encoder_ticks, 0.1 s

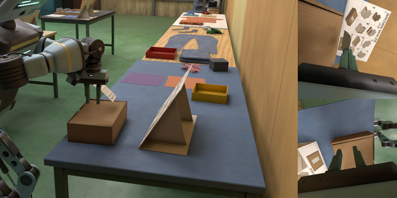R joints 124 37 -87 91 97 -98 -36, 541 -195 191, 0 0 -100, -100 -1 0, 30. L joints 103 14 -82 125 18 -112 0, 495 7 195, 88 0 -47, 47 1 88, 0. Torso joints 416. Base. Camera 906 -1417 662, -11 93 -34, 99 13 3
3461,2464,1059,3083,3150,931,1644,30,3217,2205,1113,3467,2257,773,2044,0,416,0,0,2048

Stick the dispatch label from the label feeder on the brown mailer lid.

3461,2464,1059,3083,3150,931,1644,30,3213,2156,1101,3426,2241,774,2047,0,416,0,0,2048
